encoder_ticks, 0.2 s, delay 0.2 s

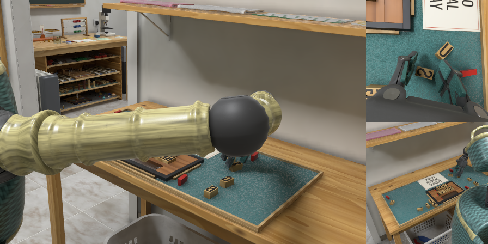R joints 115 59 57 96 -58 -62 -53, 783 -334 52, 8 41 -91, 98 -19 0, 52. Torso joints 502. Camera -206 -1054 601, 67 66 -34, 71 -70 4
3355,2714,2700,3139,1384,1340,1441,52,502

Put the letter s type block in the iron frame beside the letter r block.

3354,2715,2699,3140,1384,1341,1441,31,502
